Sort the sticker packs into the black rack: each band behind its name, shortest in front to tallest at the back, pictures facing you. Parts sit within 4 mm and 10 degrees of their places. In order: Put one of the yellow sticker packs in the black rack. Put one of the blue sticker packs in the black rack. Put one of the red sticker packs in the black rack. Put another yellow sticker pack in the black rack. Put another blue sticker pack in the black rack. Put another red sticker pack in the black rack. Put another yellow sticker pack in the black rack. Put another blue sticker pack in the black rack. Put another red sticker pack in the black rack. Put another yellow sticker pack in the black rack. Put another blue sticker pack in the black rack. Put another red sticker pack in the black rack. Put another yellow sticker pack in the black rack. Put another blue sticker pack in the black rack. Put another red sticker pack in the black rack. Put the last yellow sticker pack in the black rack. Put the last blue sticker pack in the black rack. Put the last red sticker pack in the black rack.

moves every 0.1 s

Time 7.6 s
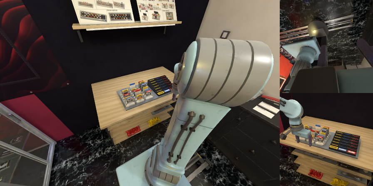C541 R553606355500600500589500546072e530520285

hold
B500497500
B500489500
B500478500
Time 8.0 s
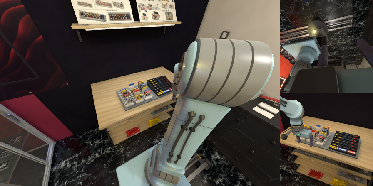C541 R554606355501600500589499546072e529520284

B500467500
B500457500
B500449500
B500442500
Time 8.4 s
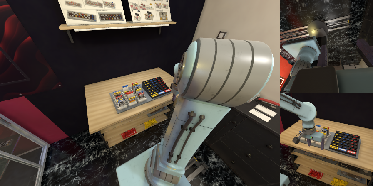C541 R554606355501600500589499546072e528520283

B500438500
B500437500
B500438500
B500439500
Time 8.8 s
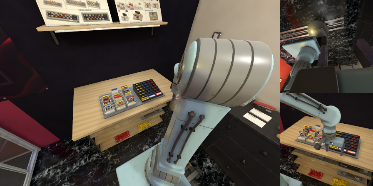C541 R553606355500600500589500546072e527520283

B500443500
B500449500
B500456500
B500465500
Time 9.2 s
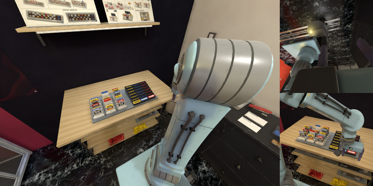C541 R553606355500600500589500546072e528520284

B500475500
B500487500
hold
hold
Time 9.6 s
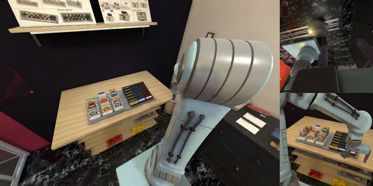C541 R553606355500600500589500546072e530520285

hold
hold
hold
hold
R500496500e500496500
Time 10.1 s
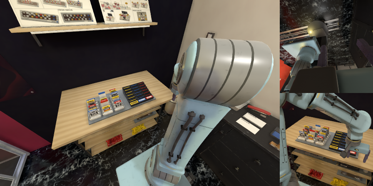C541 R553606355500600500589500546072e530520285

R500488500e500488500
R500480500e500481499
R500475500e500479498
R500476500e500480499
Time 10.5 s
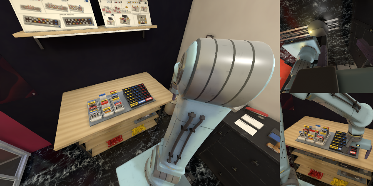C541 R553605355500600500589500546072e530520284

R500479500e500480500
R500480500e500480500
R500483500e500480502
R500491500e501484503
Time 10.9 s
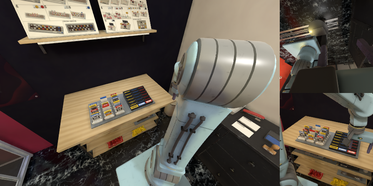C541 R553604355500600500589500546072e530518284

hold
hold
hold
hold
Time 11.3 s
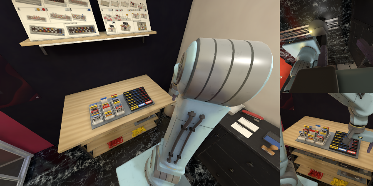C541 R553606355500600500589500546072e530520285

R495502502
R488504504
R476508508
R467512512
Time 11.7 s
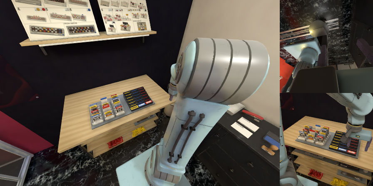C541 R548608357500600500589500546072e530520286

R459515515
R456516517
R454516517
R454517517
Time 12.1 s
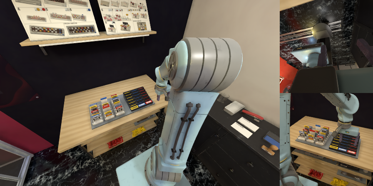C541 R529615363501600500589500546072e528521294

R454517516
R453517516
R453517517
R454516517
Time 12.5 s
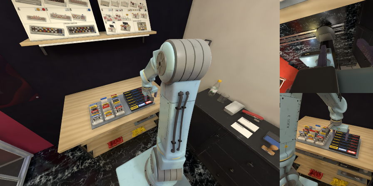C541 R511622370500600500589500546072e524524306

R455516516
R454517516
R454517517e483515530
R454516517
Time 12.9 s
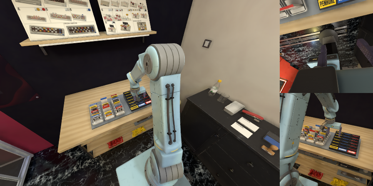C541 R490629377500600500589500546072e516529319

R456516516
R457516515
R466513512
R474509509
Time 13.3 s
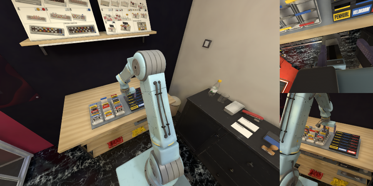C541 R470637384500600500589500546072e507537329

R483506506
R490504504
R496501502
hold
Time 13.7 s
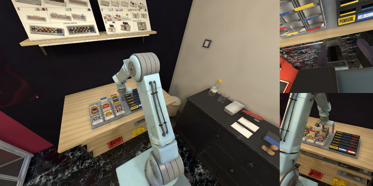C541 R465638386500600500589500546072e503539332

R500500500
hold
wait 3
R496499503
R490498508
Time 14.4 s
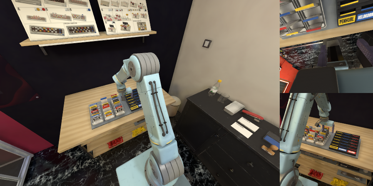C541 R464638386500600500589500546072e503540332

R480498515501500501500
R471497522503500501500
R464496527505500502500
R460498529506500503500
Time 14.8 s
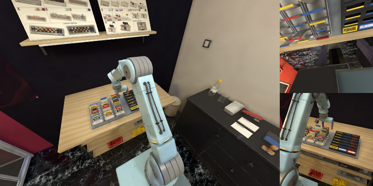C541 R452637395498600504589500546072e497545337

R459503531506500503500
R460509530506500503500
R464516526505500502500
R470521522505500502500
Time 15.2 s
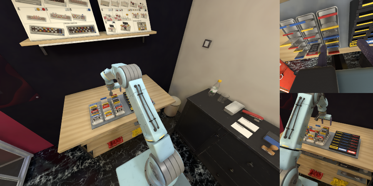C541 R435640408494599512589499546072e486557344

R480523515
R490522508
R497516503501500501500
R499510501
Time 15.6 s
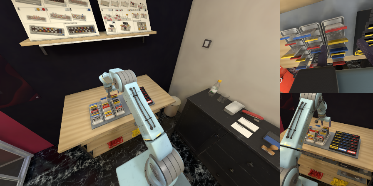C541 R429649412493599515589499546072e481565348

R500505500
hold
hold
hold
hold
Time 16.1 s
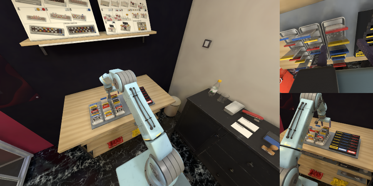C541 R429651412493599515589500546072e481566348

hold
R499503498
R499508497
R499515497
R499520499
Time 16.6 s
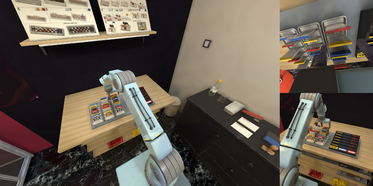C541 R429653411493599515589499546072e481567348

R500518501
R502513501
R502506500
hold
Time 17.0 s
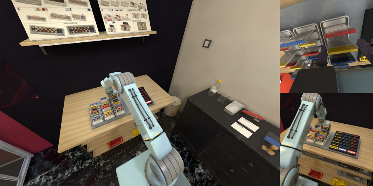C541 R429660411493599515589500546072e480569350

hold
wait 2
R501500501500500500484
R502500502
hold
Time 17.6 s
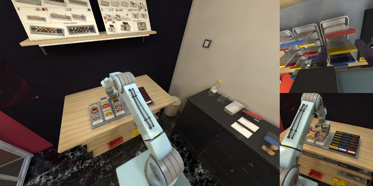C541 R430660412493599515589500546062e480569350

R501499500
R500494500500500500497
R500487500
R502476501
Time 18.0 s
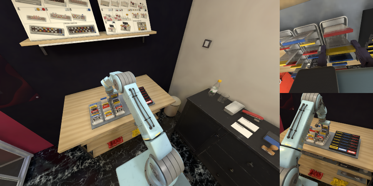C541 R430657412493599515589500546057e481568349

R505466503
R512460508
R520460514
R527465522
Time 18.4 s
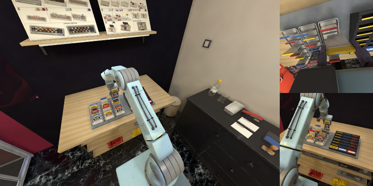C541 R435641415493599515589499546057e486561347

R531472528
R532483532
R533492535
R530503533
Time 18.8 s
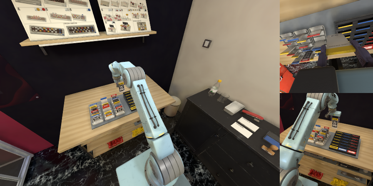C541 R447633427493599515589499546057e493563353

R525511529
R516515520
R509517512
R503514504
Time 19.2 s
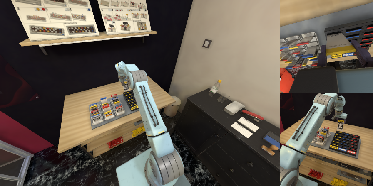C541 R457639438493599515589500546057e496571359

R501510501
R500505500
hold
hold
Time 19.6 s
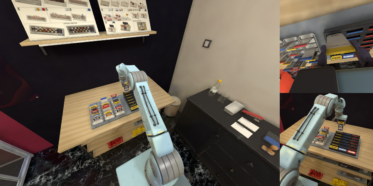C541 R457641438493599515589499546057e496572360

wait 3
R499500499
R498502499
R499507499
R500511500
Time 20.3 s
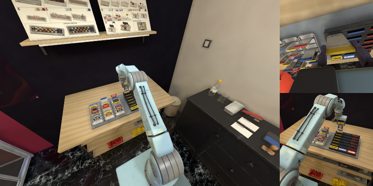C541 R457643438493599515589499546057e496572360

R500511500
R500509500
R500506499
hold
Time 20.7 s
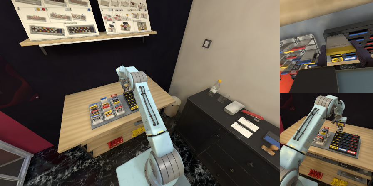C541 R456647438493599515589499546057e496573360

R500500500
hold
R500500500500500500515
R499500500
R498500499
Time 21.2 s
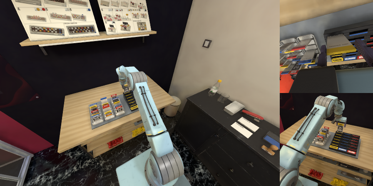C541 R456647438493599515589500546072e496573360

R498499499
R498497499
R498492499
R499486499
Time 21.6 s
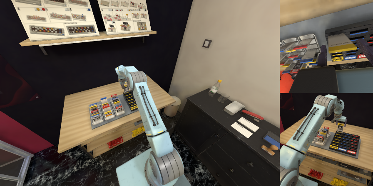C541 R455644437493599515589499546072e496573360

R499477498
R497471496
R492471488
R486476479e499479485
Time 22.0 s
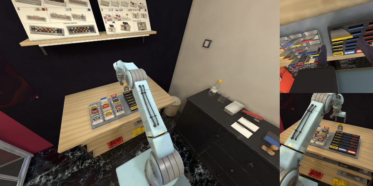C541 R453633434493599516589499546072e495567356

R478484468
R472492460
R469503456
R471514458
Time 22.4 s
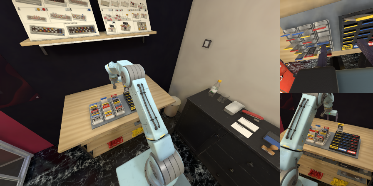C541 R441631416493599516589499546072e492557347

R474527463
R477535469
R485541479
R492542488
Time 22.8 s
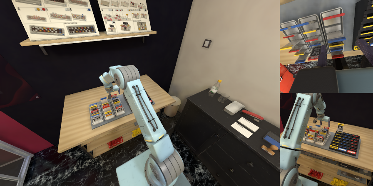C541 R433644405493599515589499546072e485557343

R496538494
R499531499
R502521501
R503513501
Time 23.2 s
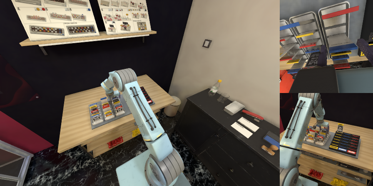C541 R433659404492599515589500546072e482562346

R502506501
hold
hold
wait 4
R502500500500500499484
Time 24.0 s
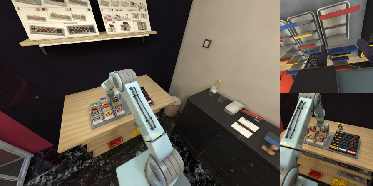C541 R433660404493599515589500546072e482563346

R503500501
R502500501500500500500
R501499501
R500493500
